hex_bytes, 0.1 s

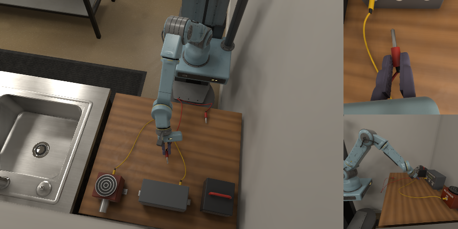R -5 1041 308, 7 68 -73, -99 0 -10, 12. Base. Camera 1129, 2 90 43, 100 -2 0

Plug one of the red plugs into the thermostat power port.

88887E885773811879FFF800800800
